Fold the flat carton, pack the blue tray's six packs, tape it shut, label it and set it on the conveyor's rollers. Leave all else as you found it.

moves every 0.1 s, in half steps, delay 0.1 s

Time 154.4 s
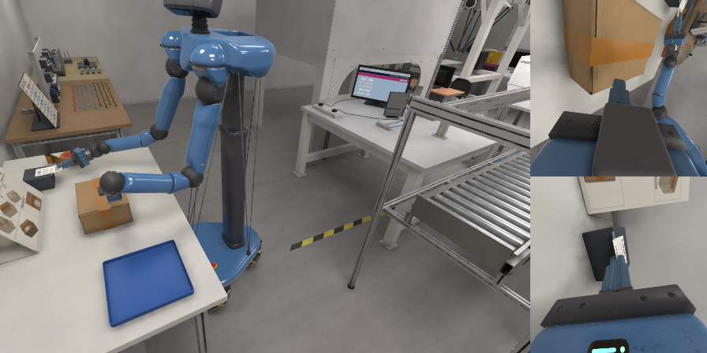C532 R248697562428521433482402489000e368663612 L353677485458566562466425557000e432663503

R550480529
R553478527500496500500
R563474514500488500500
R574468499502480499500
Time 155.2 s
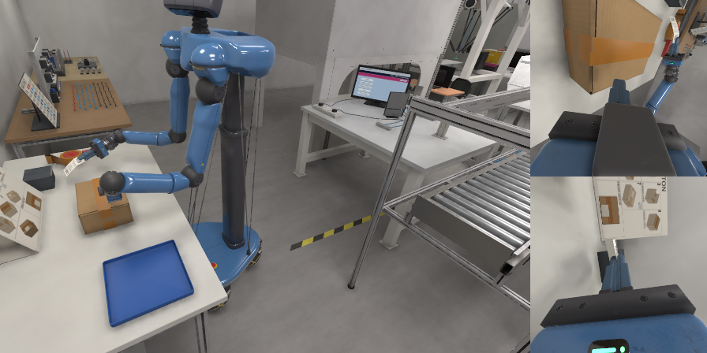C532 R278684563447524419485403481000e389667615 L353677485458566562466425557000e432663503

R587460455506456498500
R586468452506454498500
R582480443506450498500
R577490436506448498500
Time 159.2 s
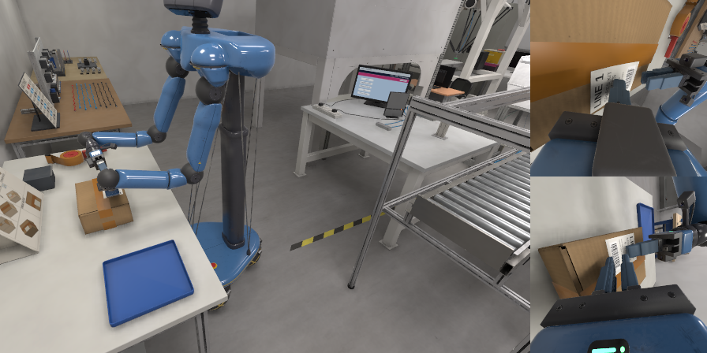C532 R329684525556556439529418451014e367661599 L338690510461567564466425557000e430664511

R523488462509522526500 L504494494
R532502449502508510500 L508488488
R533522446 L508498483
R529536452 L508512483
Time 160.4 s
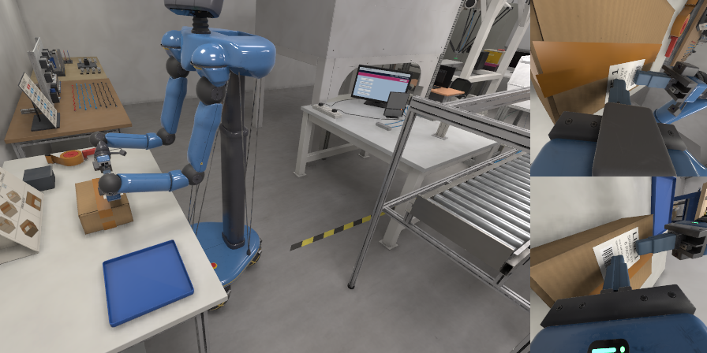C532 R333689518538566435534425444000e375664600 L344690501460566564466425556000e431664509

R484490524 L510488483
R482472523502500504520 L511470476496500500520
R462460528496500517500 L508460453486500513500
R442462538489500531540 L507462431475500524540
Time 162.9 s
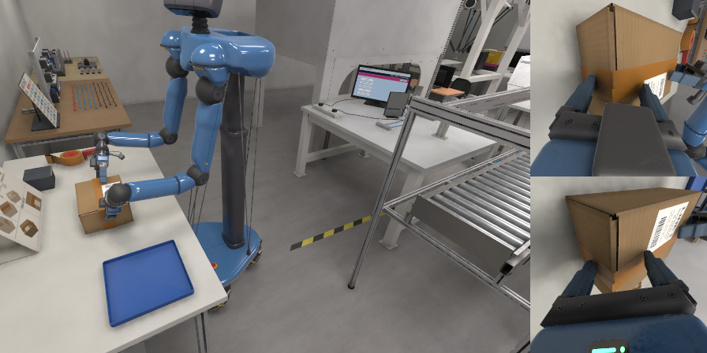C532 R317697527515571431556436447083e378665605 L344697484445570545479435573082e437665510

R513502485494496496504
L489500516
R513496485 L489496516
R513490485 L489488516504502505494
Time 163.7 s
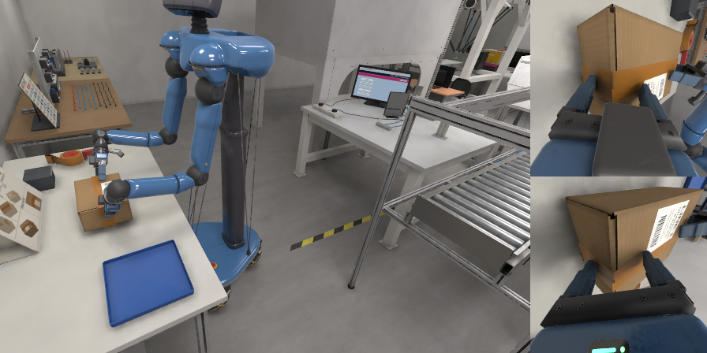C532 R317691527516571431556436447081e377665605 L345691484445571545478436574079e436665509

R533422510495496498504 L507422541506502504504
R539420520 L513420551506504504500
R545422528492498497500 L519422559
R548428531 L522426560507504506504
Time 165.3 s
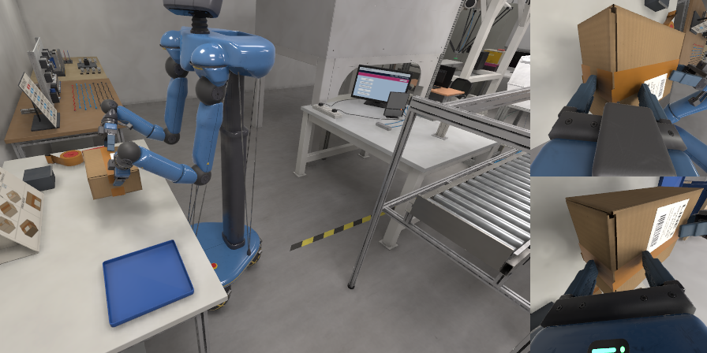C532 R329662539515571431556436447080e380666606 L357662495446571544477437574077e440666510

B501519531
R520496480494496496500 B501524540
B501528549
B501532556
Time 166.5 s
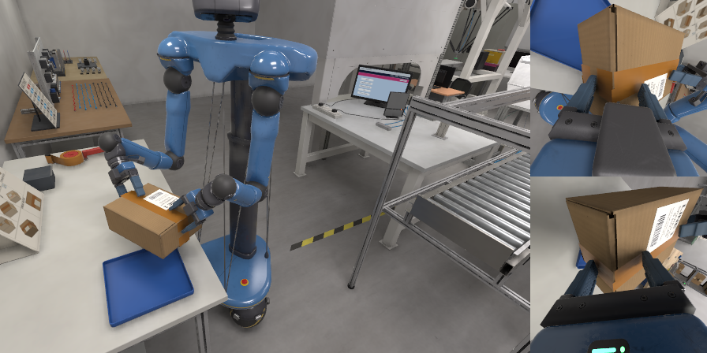C532 R405662446551571452576437487079e407666534 L453662425430571506440436548077e508666485

B500545577
B501543574
B501540571
B501537566
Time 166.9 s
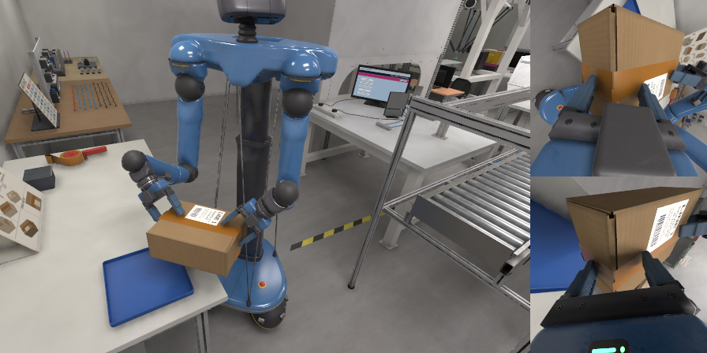C532 R441662427560571463577437503079e428666511 L492662417430571492432436536077e538666487

B501535560
B502531553
R519498505499494492504 B501526545
R519498503 B501521537
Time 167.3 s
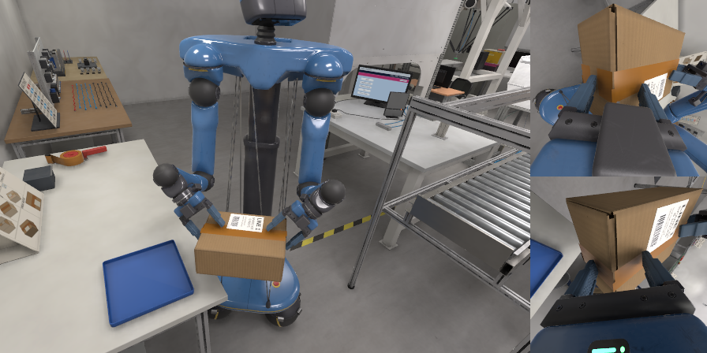C532 R474662418565571474576437515079e447666498 L525662416432571481427436524077e559666493

B501516528
B501511519
B501505509
hold
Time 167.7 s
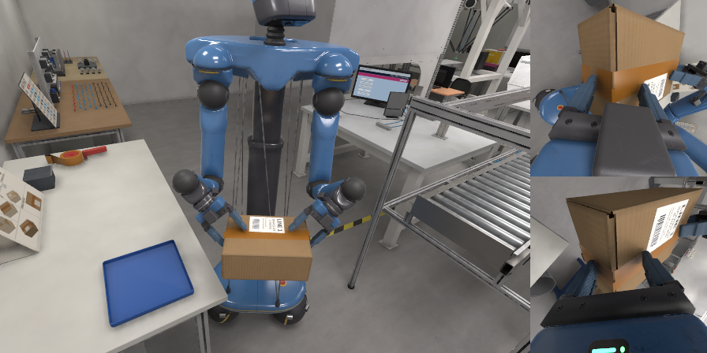C532 R486662415566571478575437520079e454666493 L538662417434571476425436519077e567666496

hold
hold
R520496506499496492500
hold
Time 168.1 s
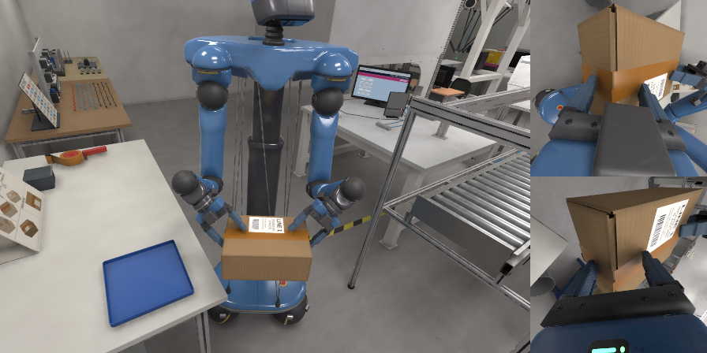C532 R485662415567571478575436520079e454666493 L537662417434571477425437519077e566666495

hold
R521498504
hold
hold
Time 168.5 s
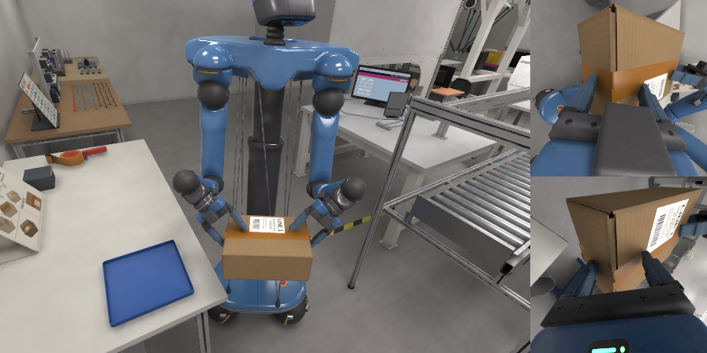C532 R485662415567571478575436520079e454666494 L537662417434571477425437519077e566666495

hold
B501500502
B504501509
B509503517
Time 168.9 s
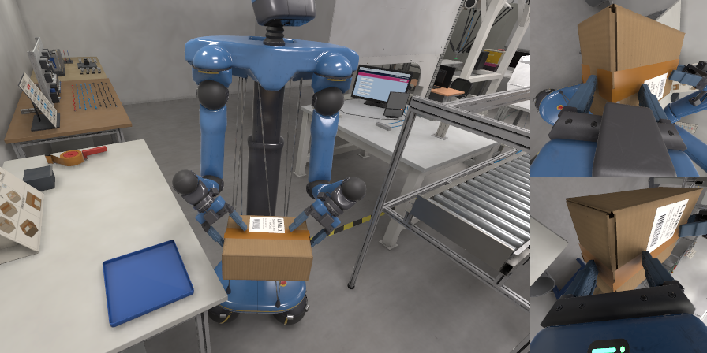C532 R486662415567571478574436521079e454666492 L538662417434571476425437519077e567666495

B513504525
B517505533
B520506541
B524507548
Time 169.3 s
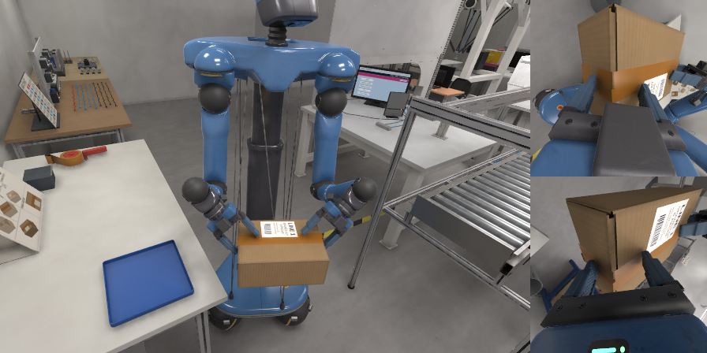C532 R500662406569571485572436528079e461666480 L552662413437571470423437511077e573666494

B527508555
B530510560
B532511565
B535511570
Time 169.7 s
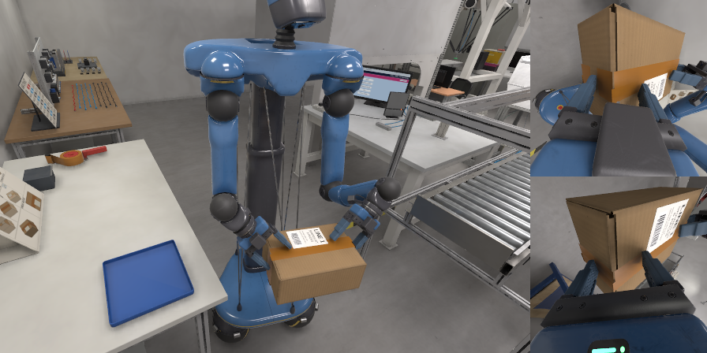C532 R532662392570571500565436542079e476666459 L581662409444571457423437495077e583666493

B536512573
B537513575
B538513577
B538513577
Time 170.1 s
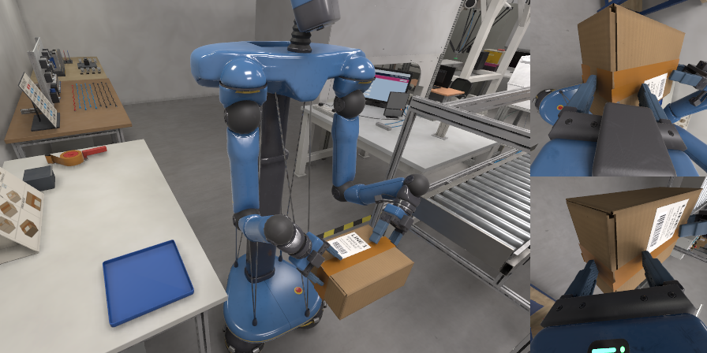C532 R571662385568571516553436556079e500666438 L614662413456571445426437477077e596666495

B538513577
B537512575
B535512573
B534512571
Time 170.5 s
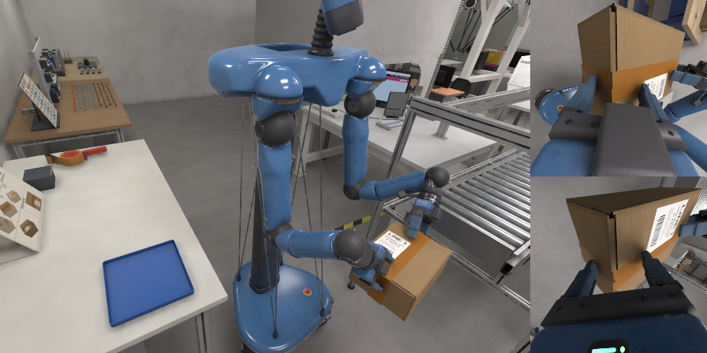C532 R609662387563571531539436566079e528666422 L645662424469571437433437461077e609666500

B532511566
B530509561
B527508555
B524507548
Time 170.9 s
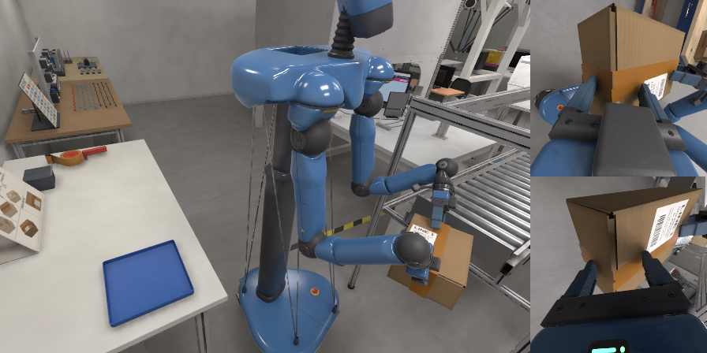C532 R638662394556571542527436572079e553666414 L667662438481571432441437450077e618666506

B521506542
B517505534
B513504526
B509503518
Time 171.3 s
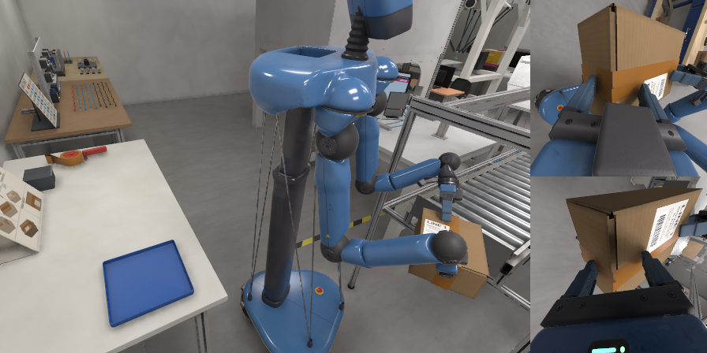C532 R653662401552571547519436575079e569666412 L678662447488571431446437444077e623666511

B505501510
hold
hold
hold
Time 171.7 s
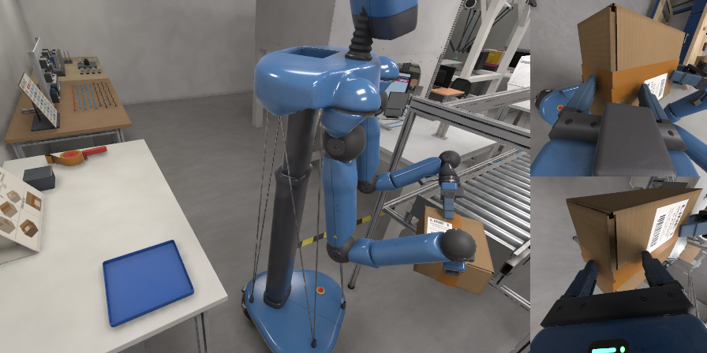C532 R654662401552571548519436575079e571666412 L678662447489571431447437444077e623666511

hold
hold
hold
B501498505
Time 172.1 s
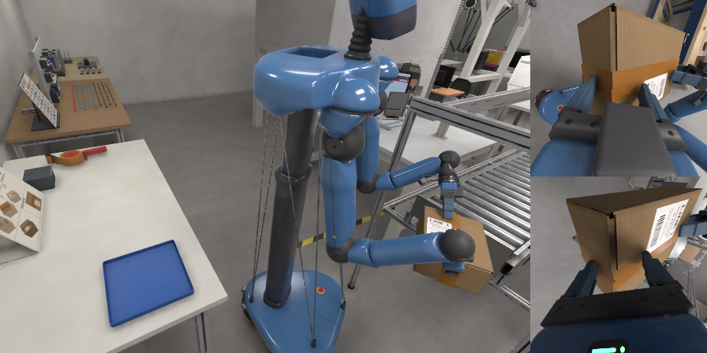C532 R655662401552571548519436575079e571666412 L678662447488571431447437444077e623666511

B503494514
B506489523
B509485532
B512481541
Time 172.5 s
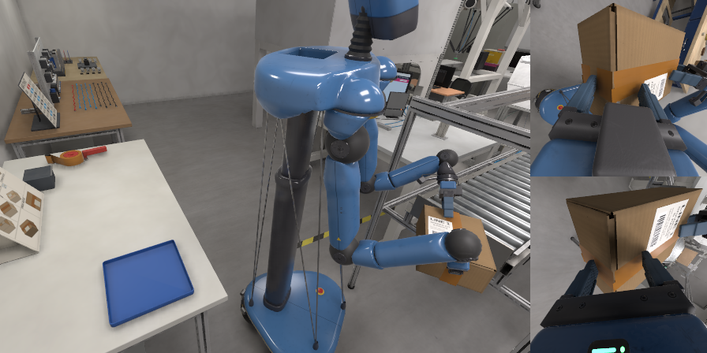C532 R659662403548571551514437576079e576666407 L680662451493571430451437440077e621666510

B514477550
B515474557
B517471563
B519469569
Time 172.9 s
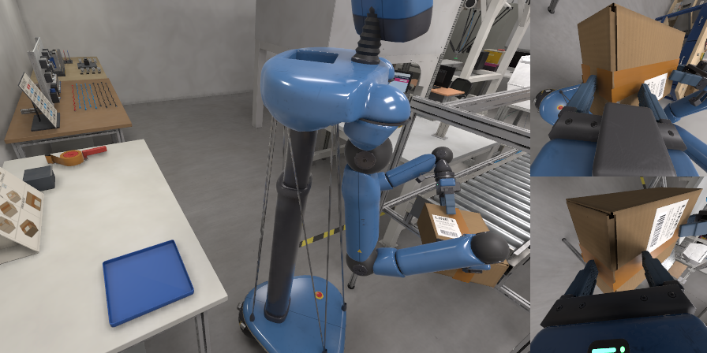C532 R672662407539571558501436577079e589666397 L685662457505571430462437433077e616666506

B521467574
B522466577
B523465579
B523464580
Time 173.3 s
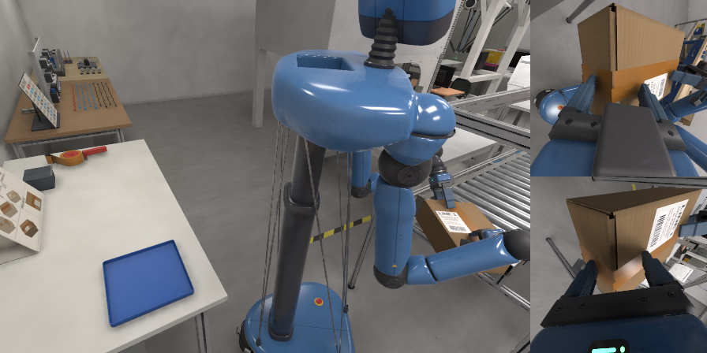C532 R688662416524571566483436575079e609666388 L689662468521571433478437426077e611666500

B522464580
B522465579
B521467576
B520468572
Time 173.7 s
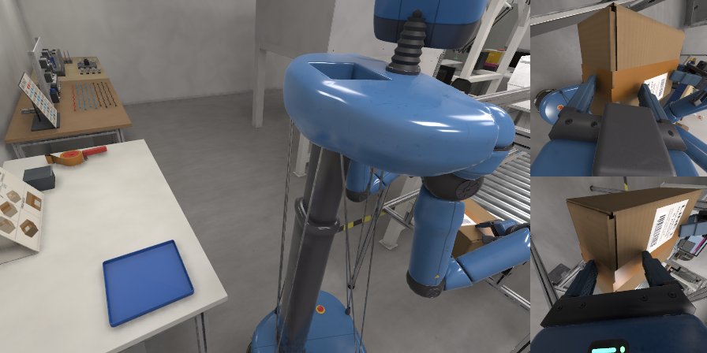C532 R703662432506571570463436568079e632666383 L690662482538571441499437423077e607666493

B519470567
B517472562
B515475555
B513479547
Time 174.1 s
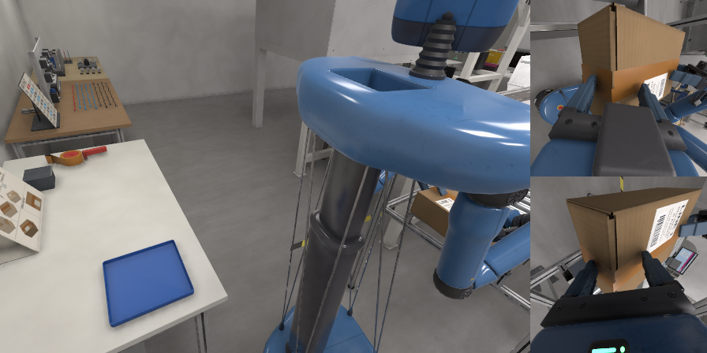C532 R711662444493571570452436560079e650666383 L689662491548571449513437424077e605666486

B510482538
B508486530
B505491521
B503495511
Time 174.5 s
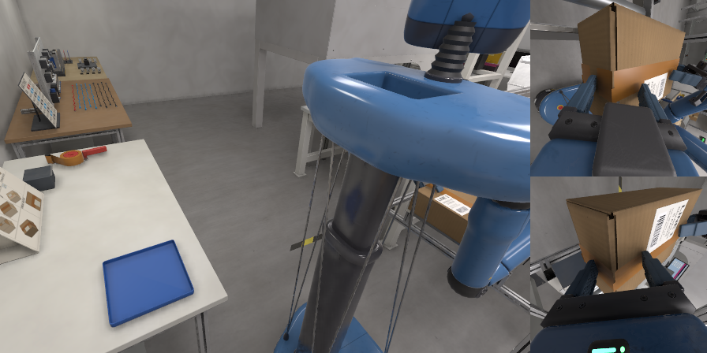C532 R714662450488571569447436556079e660666385 L688662494552571453519437425077e604666483

hold
hold
hold
hold
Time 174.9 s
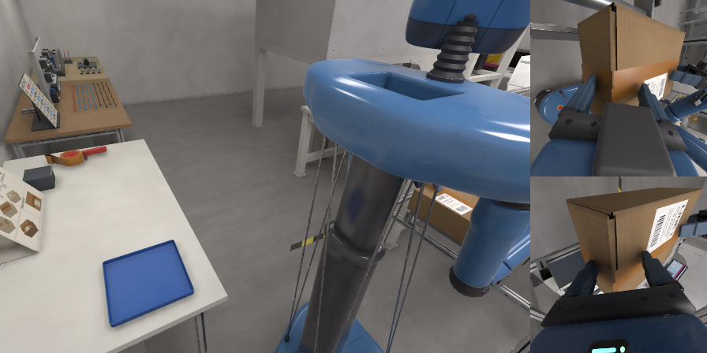C532 R713662450487571569447436556079e660666385 L687662495552571453519437425077e604666483

hold
R526498535508494503500 L548496499
R564498553 L583496516493500494500
R581498561508492503500 L601496526493500494500
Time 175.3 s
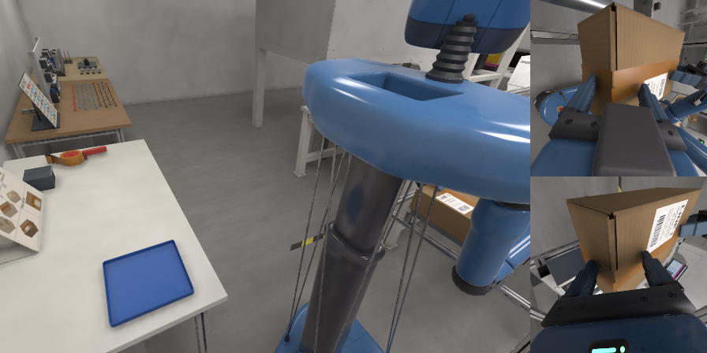C532 R724662455486571569446436555078e667664388 L697662499553571454520437425077e610664486

R580500563508492503504 L602498528493500494500
R576498565 L598496529493500494504
R570496566507494501500 L593494529
R567496564 L593492529
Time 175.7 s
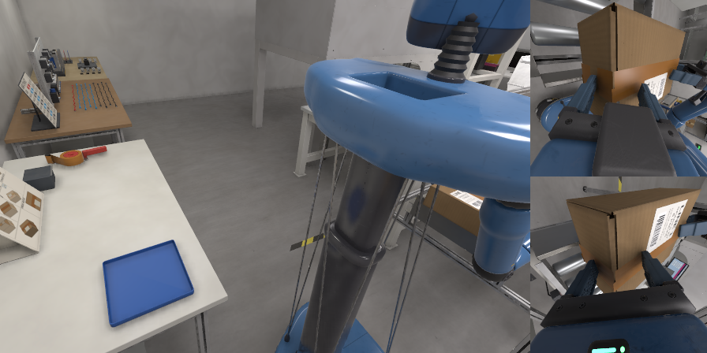C532 R744662465485571569445436554078e684656395 L717663509553571454521436426076e624658495

R568496566 L594494531495500493500
R570498570507496501504 L595494533495500493504
R566502567 L592500532
R551522556 L577518521
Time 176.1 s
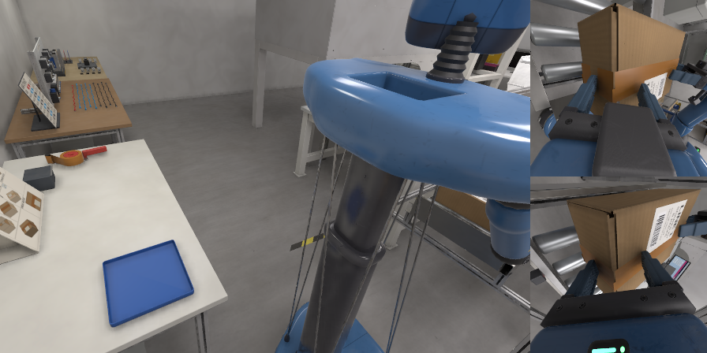C532 R760663474485571569445436554077e698645403 L733663519553571454520436426075e638647504

R529540546505496502504 L556536508496500495504
R507552532 L533548496
R493554523 L520552487
R486546517507496501504 L514544481
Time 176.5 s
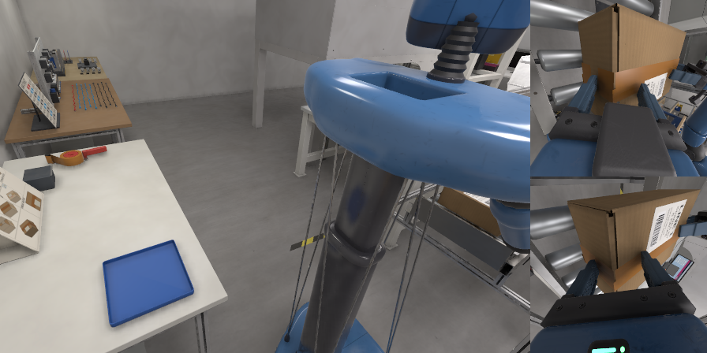C532 R767676478486571569445436554076e703640405 L739676523554571454520436426074e642643506

R484532518505496502514 L511528480494500496514
R484514518506496504508 L511510480494500496510
R481508517 L509504481
hold
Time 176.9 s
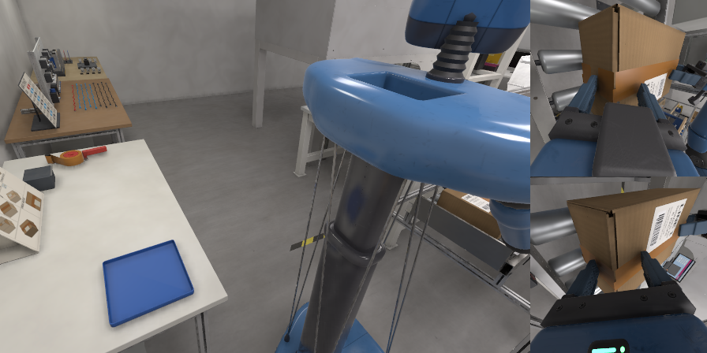C532 R767678478486570570446435554075e703640405 L740678522554570454520436426084e642643506

hold
hold
hold
hold
R496498502 L503500497
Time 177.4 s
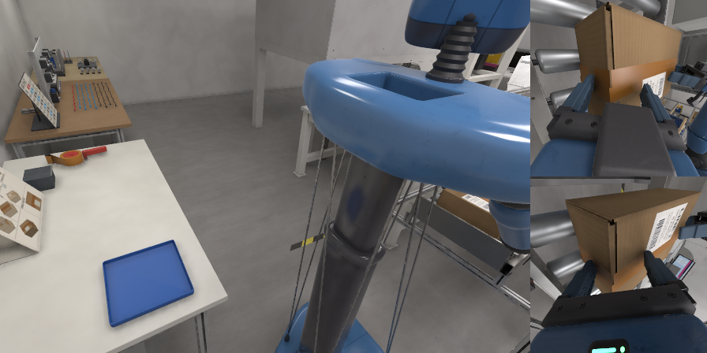C532 R766679479486570570445436554085e702640405 L740678522554571454521436426085e642644506

R501494493 L496494506
R507486486 L491486515
R504478479 L480478515
R471470464 L454472489
